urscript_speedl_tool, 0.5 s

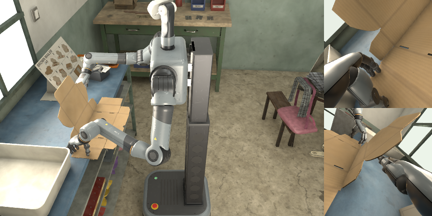R -517 1080 1557, -1 96 -29, -39 -27 -88, 28, tips 58 103 74, 33 143 97, 6 153 101, -22 144 97. L -449 1123 1103, -1 100 0, 89 1 -46, 60, tips 14 -7 123, 27 -83 125, 6 -84 124, -16 -85 121. Base. Camera 1981, -1 61 79, 100 2 0

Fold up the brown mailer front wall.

speedl(in_tool([-0.011, -0.174, -0.060, -0.13, -0.21, 0.01]), a=5) # right
rq_move(179) # right
set_thumb([0.002, 0.000, -0.002]) # right
set_index([0.000, 0.000, 0.000]) # right
set_middle([0.000, 0.000, 0.000]) # right
set_ring([0.000, 0.000, 0.000]) # right
speedl(in_tool([0.000, 0.000, 0.000, 0.00, 0.00, 0.00]), a=5) # left
rq_move(101) # left
set_thumb([0.000, 0.000, 0.000]) # left
set_index([0.000, 0.000, 0.000]) # left
set_middle([0.000, 0.000, 0.000]) # left
set_ring([0.000, 0.000, 0.000]) # left
set_base([0.000, 0.000, 0.000])
